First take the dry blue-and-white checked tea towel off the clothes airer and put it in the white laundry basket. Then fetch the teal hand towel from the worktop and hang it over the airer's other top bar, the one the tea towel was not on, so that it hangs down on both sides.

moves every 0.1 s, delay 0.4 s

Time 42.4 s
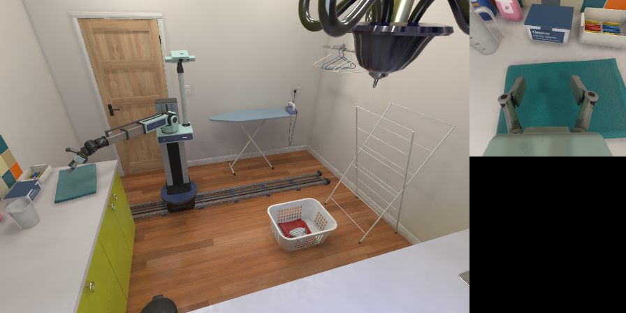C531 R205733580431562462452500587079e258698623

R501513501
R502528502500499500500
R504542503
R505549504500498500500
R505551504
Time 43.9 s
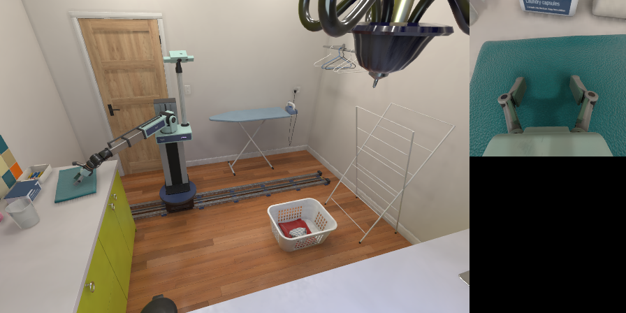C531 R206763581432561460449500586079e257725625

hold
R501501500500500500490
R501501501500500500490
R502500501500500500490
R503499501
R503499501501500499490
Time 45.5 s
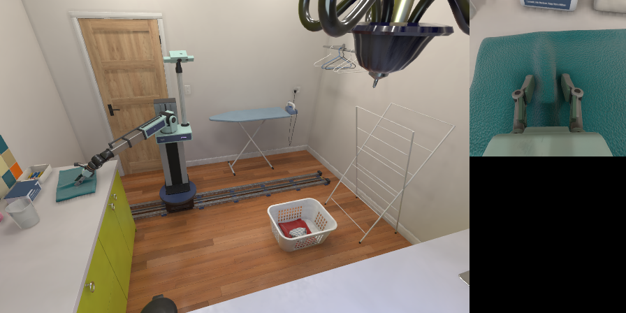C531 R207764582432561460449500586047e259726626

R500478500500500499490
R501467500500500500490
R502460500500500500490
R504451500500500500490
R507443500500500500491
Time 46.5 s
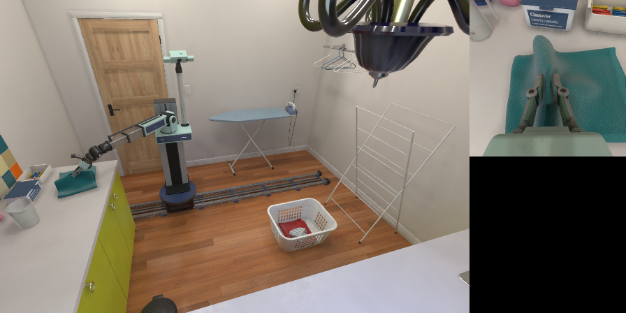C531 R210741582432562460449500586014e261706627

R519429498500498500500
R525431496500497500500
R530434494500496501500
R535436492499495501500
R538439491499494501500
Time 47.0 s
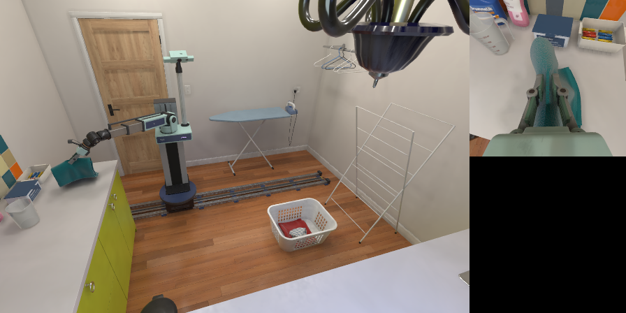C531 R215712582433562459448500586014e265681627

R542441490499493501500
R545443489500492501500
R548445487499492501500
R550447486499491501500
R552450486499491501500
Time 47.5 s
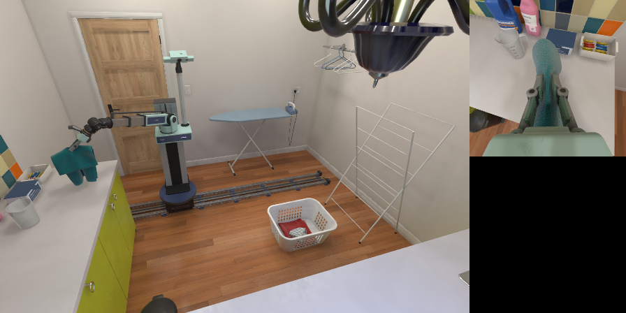C531 R228688580435561455444500583014e274662627

R553452485499490501500
R554453485499490501500
R555454484499489501500
R556455484499489500500
R556455484499489500500
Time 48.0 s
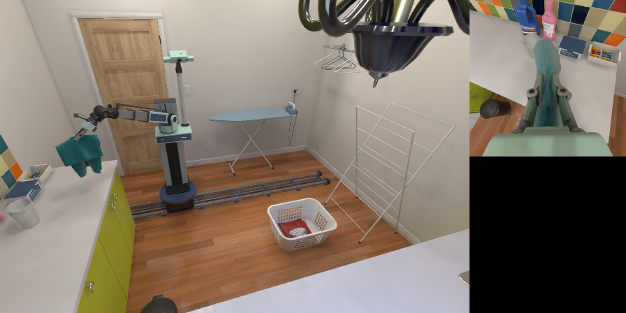C531 R248666575439560448435500576014e289643626

R556454484499490501500
R556455484499490501500
R555455485499490501500
R551458486499490501500
R541466489499492500500
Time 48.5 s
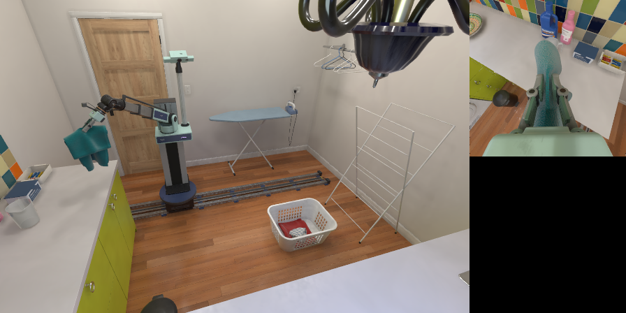C531 R271647568447559439425500566014e305627624

R530476491499494500500
R517487495500496500500
hold
hold
hold
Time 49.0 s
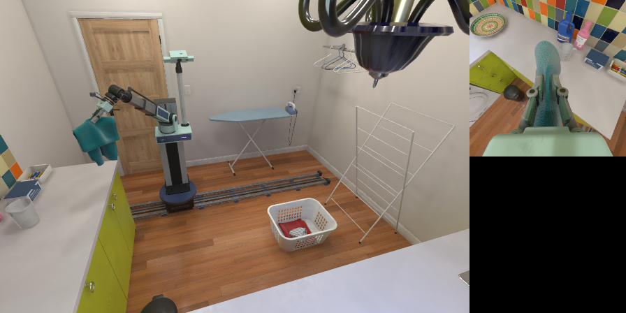C531 R292630563454557433418500557013e320612622

hold
hold
B500502501
B500505502
B500508503
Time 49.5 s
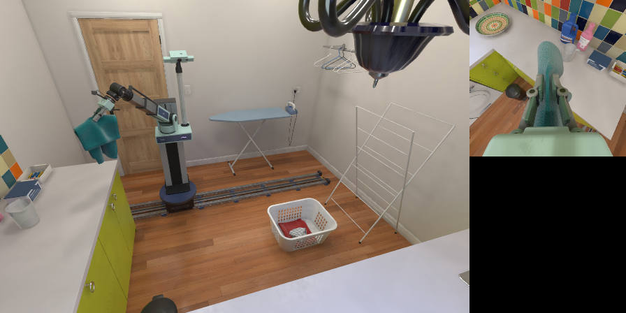C531 R295628562455558432416500555013e323609621

B500512505
B500515506
B500518507
R500499500500498500500 B500522509
R500499500 B501525510
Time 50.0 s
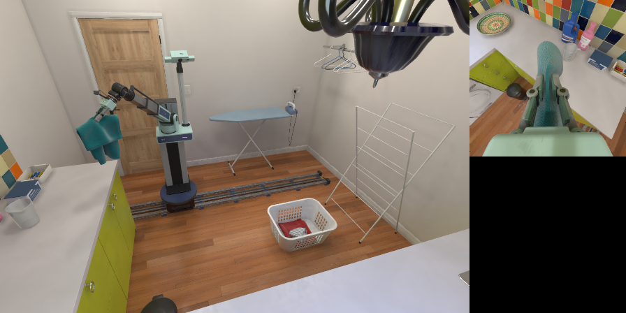C531 R300628562456558431416500554013e327609622

B501528511
B501531513
B502535514
B502538515
B502541516
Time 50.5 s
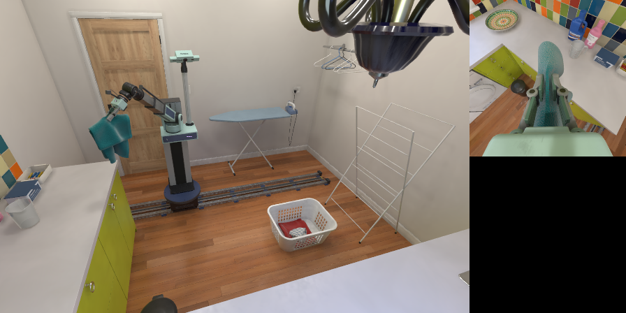C531 R317628564459558430414500551013e340609625

B503543517
B505546518
R501500500 B506549519
B506552520
B507555521
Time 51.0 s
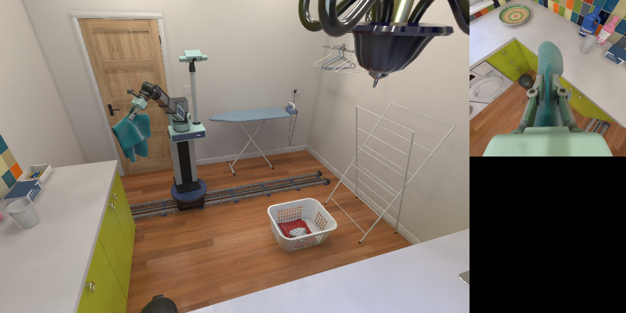C531 R352628570463558427411500545013e373609632

B508557522
B510559523
B511561523
B512563524
B515564525
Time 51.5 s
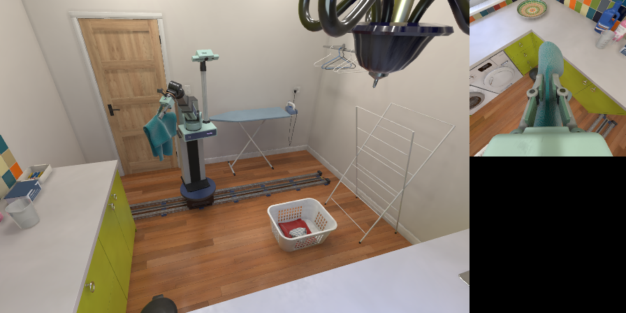C531 R397628577469558424408500538013e413609641

B516566525
B517567526
B520568526
B521569527
B522570527
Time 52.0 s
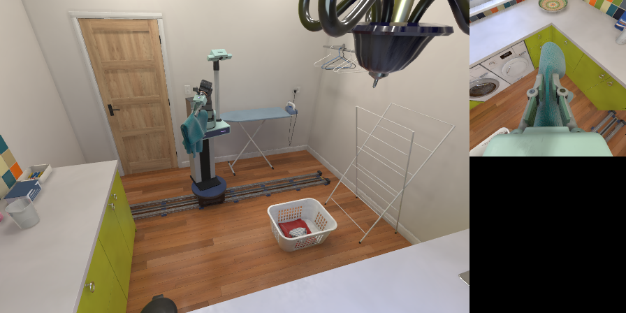C531 R451628588476558422404500529013e461609653

B525570527
B527570528
B527570528
B529570528
B531569528
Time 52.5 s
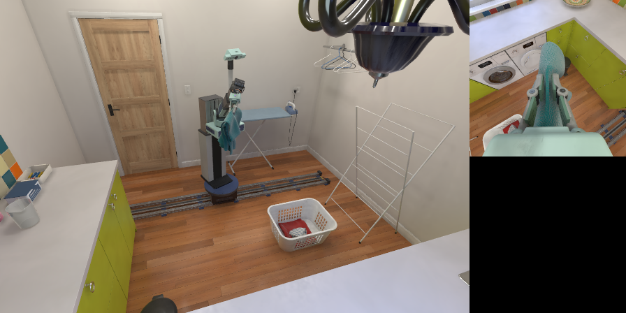C531 R511628603484558420402500519013e514609669

B532568528
B534567527
B535565527
B535564527
B536563527
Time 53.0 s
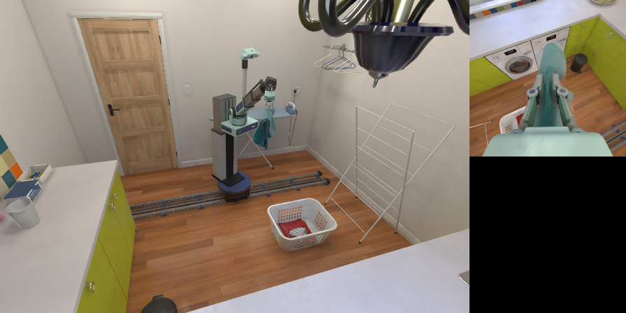C531 R567628619492558419400500510013e559609683

B538561526
B538559526
B537557526
B538554525
B538552524
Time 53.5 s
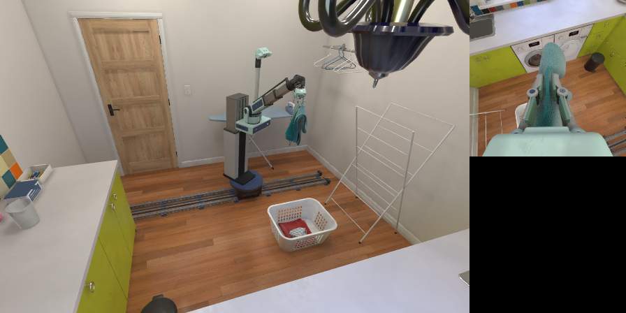C531 R632628640501558418400500498013e622609705

B538550523
B538547523
B536545522
B535542521
B535539520
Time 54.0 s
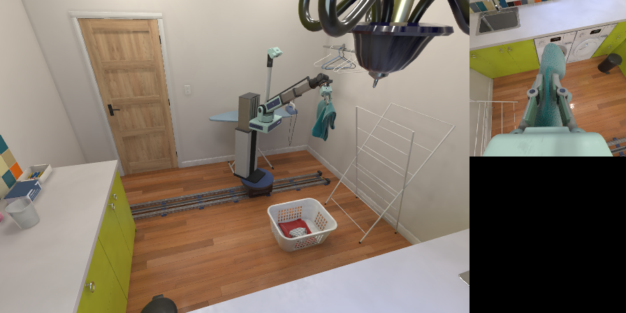C531 R680628657508558419401500490013e660609719

B533537519
B532535518
B531532518
B529529517
B527527515
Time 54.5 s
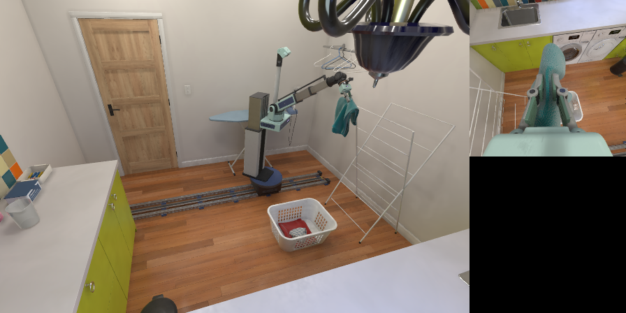C531 R729628676515558420402500481013e707609738

B525525513
B523522512
B521519512
B519517511
B517515509
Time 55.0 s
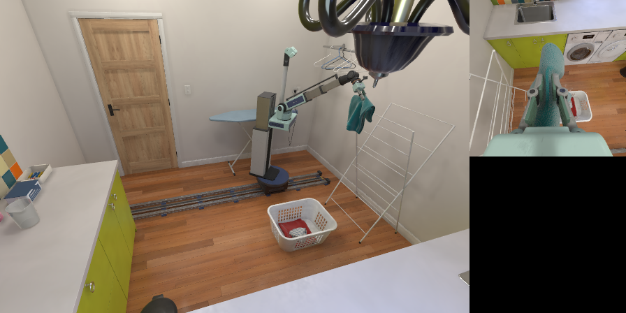C531 R760628690520558421403500475013e735609751

B514512507
B512510506
B509508505
B507506504
B505504502
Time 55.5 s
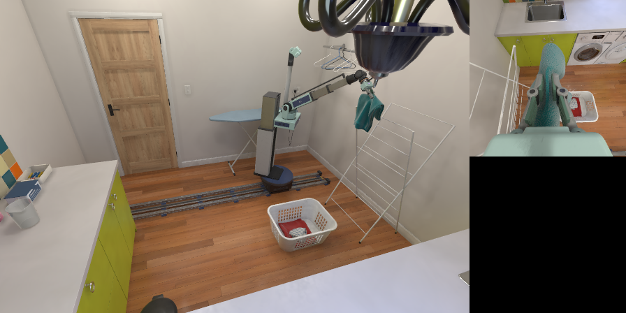C531 R780628699523558422404500471013e752609759

hold
hold
hold
hold
hold
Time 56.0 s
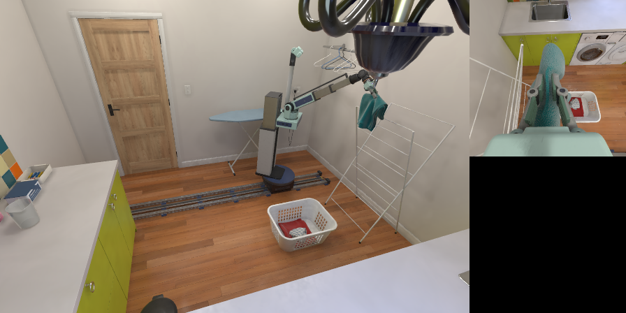C531 R786628702524558422405500470013e758609761

hold
hold
R516502505
R533505509
R552507514
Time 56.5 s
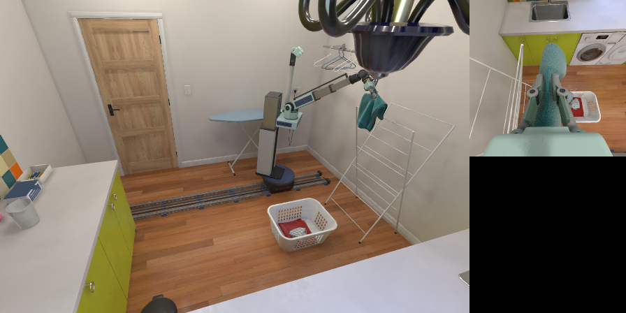C531 R786628702524558422405500470013e758609761

R562508517500500500500
R565507518
R565505519
R564504519
R563505519
